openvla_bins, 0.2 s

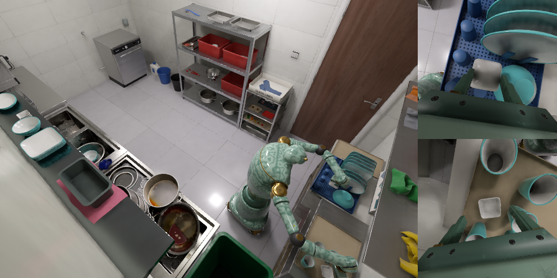R 798 857 1328, -4 65 76, 8 -76 65, 97. L 1090 374 1741, 30 30 91, 76 49 -42, 57. Base. Camera 2499, 1 -65 -76

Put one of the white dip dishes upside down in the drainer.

133 147 143 128 134 133 224 137 132 149 128 128 128 111 128 128 128
